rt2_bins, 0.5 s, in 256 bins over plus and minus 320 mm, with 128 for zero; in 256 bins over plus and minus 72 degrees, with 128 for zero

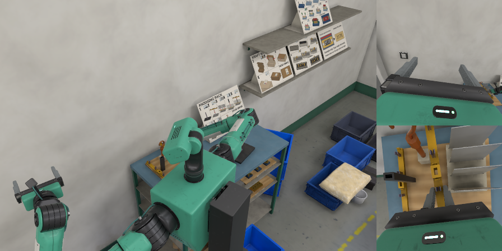R 515 -489 104, 44 -6 -90, -13 -99 0, 21. L 385 439 743, 94 -34 -7, -34 -94 -1, 110. Base. Camera -490 754 1519, 48 -64 -59, -81 -59 -1

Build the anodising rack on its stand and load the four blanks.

0 115 110 150 129 128 106 255 128 128 128 128 128 128 0 128 128 128
